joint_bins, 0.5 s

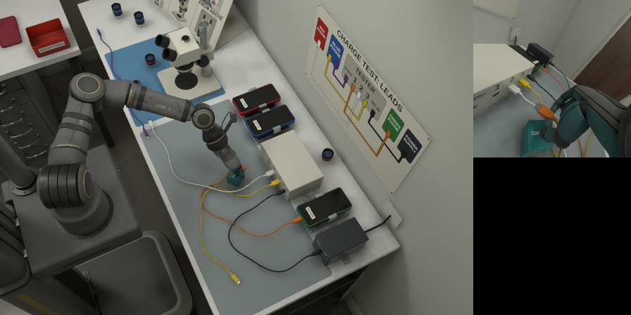R joints -69 86 -71 102 48 44 87, 505 -12 79, 24 -7 -97, -1 -100 7, 5, tips 15 26 90, 15 50 92, 5 38 53. Torso joints 584. Base. Camera 215 -598 1300, 22 45 -87, 90 -43 0

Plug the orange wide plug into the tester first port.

137 134 130 114 127 130 133 0 128 125 129 128 131 130 128 128 128 128 128 128 128
